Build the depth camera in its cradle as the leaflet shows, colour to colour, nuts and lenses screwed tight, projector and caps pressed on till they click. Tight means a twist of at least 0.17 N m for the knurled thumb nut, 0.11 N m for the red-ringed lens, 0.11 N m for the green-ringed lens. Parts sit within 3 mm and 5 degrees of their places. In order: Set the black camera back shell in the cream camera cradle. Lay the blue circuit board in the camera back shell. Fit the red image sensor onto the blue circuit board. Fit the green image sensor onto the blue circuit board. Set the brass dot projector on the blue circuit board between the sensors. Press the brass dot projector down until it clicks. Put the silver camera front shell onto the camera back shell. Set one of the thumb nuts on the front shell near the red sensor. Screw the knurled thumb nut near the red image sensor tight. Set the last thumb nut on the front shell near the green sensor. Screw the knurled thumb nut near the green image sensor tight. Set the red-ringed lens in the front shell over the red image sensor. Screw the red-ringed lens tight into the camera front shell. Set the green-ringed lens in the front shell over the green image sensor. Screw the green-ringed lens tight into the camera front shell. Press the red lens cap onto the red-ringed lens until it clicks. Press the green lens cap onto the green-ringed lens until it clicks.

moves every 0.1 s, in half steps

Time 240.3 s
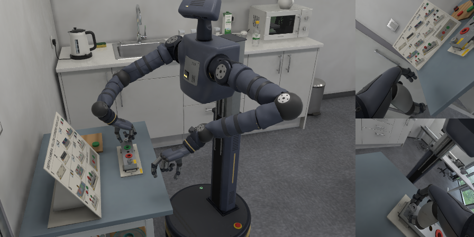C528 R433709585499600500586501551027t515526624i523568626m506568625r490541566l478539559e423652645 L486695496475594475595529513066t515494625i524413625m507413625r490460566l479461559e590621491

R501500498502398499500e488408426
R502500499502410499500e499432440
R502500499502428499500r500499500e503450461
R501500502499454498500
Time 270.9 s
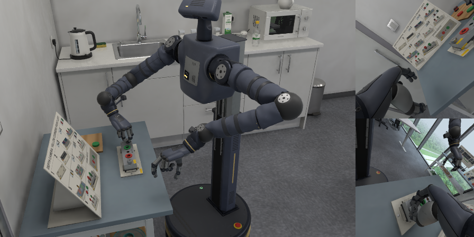C528 R433709586500600501577500437014t513533624i523560625m506564625r490540559l479540554e431667674 L486695497475594475595529513066t515494625i524413625m507413625r490460566l479461559e590621491

Rl500501498
Rm499485494r500501498l500501498
hold
Rr499501499l500501499
R498500499500506500500
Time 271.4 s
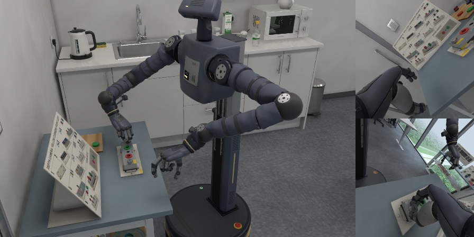C528 R434709586500600500574500433014t513533624i523560625m506564625r490542557l478541551e431667676 L486695497475594475595529513066t515494625i524413625m507413625r490460566l479461559e590621491

R499500498500514500500
R500500500500532500500
R500500500500544500500
R500500500500532500500
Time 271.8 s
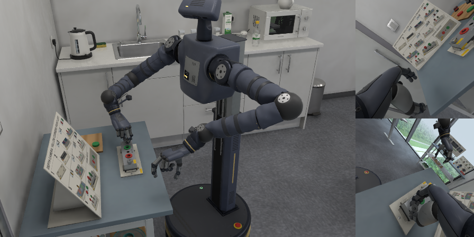C528 R434709586500600500559500419014t513533624i523560625m506564625r490542556l478542551e433668680 L486695497475594475595529513066t515494625i524413625m507413625r490460566l479461559e590621491

Rt509526490m499484493r500501499
R498500499
hold
R498500499501502502500
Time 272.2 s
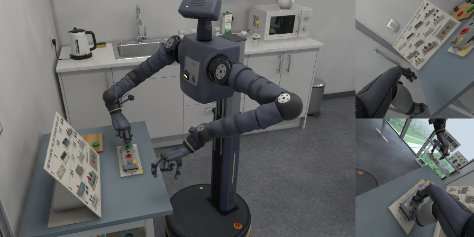C528 R434709586500600500555499416014t513533624i523559625m507564626r490543556l478542551e433668681 L486695497475594475595529513066t515494625i524413625m507413625r490460566l479461559e590621491

R498500501501508502500
R498500501500516500500
R500500500500532500500
R500500500500544500500
